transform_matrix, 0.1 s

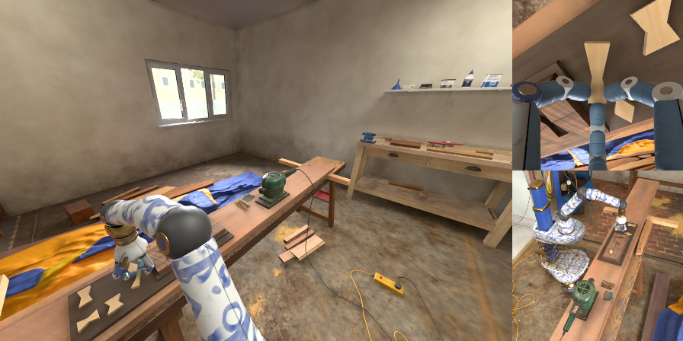R 577 38 124, -1 0 -100, 87 50 0, 16, tips 0 -17 133, 14 8 133, -13 7 132. Base. Head -49 23. Camera 1 81 685, 60 -69 -39, -75 -66 0
matrix: -0.499 0.866 -0.006 0.577 0.866 0.499 0.000 0.038 0.003 -0.005 -1.000 0.124; gripper: 0.016; thumb: 0.000 -0.017 0.133; index: 0.014 0.008 0.133; middle: -0.013 0.007 0.132
base: 0.000 0.000 0.000
head: -0.855 0.404

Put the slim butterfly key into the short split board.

matrix: -0.623 0.782 -0.006 0.577 0.782 0.623 -0.001 0.021 0.003 -0.005 -1.000 0.143; gripper: 0.001; thumb: 0.000 -0.015 0.132; index: 0.011 0.006 0.131; middle: -0.011 0.007 0.131
